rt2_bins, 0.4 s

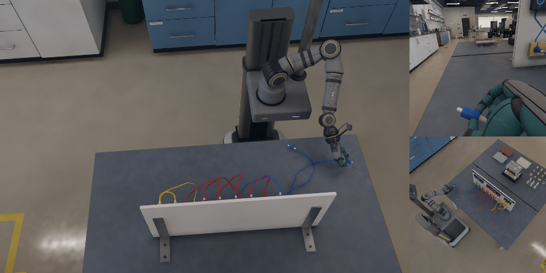R 458 292 44, 33 65 -68, 89 -45 1, 3, tips 15 27 90, 16 47 91, 5 37 55. Base. Camera 1249 -345 1574, -54 0 -84, 5 100 -3

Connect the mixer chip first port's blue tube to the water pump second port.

0 128 128 130 128 130 126 255 128 128 128 128 128 128 128 128 127 128 128 128
